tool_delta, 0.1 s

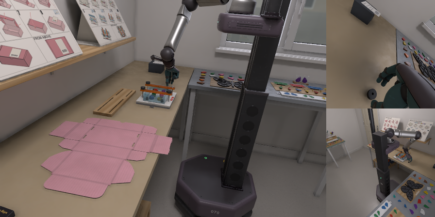R 74 466 1419, 0 100 0, 39 0 92, 40, tips 15 19 124, 24 74 125, 6 73 126, -10 41 66, -21 39 59. Base. Camera 1294, 3 42 91, 100 -7 0

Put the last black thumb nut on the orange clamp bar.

R500501523500500500492t500504500i500495500m500494500r500500500l500500499 B500500500
